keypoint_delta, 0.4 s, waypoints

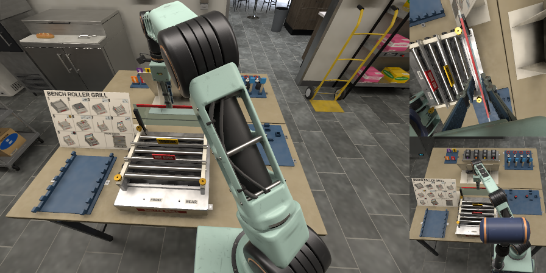R -149 433 560, -1 100 1, 4 -1 100, 20. Base. Head 3 50. Camera 717, 0 76 65, 100 0 0

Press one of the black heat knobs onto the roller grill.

R558485522513500494487500504
